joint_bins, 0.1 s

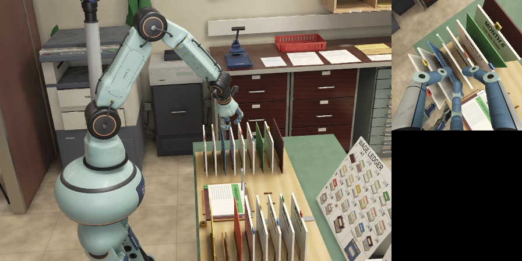R joints -15 23 115 51 29 36, 473 228 237, 19 45 -87, 45 -83 -33, 25, tips 0 -21 147, 18 11 146, -18 10 147. Torso joints 321. Base. Camera 309 -1528 1058, 1 90 -44, 100 -4 -5

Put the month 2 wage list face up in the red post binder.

130 137 120 132 140 121 46 128 128 128 128 128 128 128 128 128 128 128 128 128
